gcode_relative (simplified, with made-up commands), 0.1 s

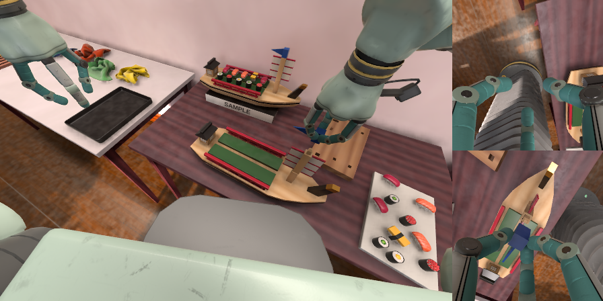R 370 -165 309, 9 -3 -100, -91 41 -9, 14, tips 0 -29 149, 7 3 146, -7 3 148. L 367 392 358, 0 0 -100, 100 -6 0, 46, tips 0 31 146, 27 -16 147, -26 -16 147. Base. Camera 97 11 587, 58 8 -81, 14 -99 0

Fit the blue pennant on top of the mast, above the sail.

T1 G91 G1 X-0.6 Y-2.0 Z-5.9 A1.0 B-0.3 C0.0 S0.1
T2 G91 G1 X0.0 Y0.0 Z0.0 A0.0 B0.0 C0.0 S46.2
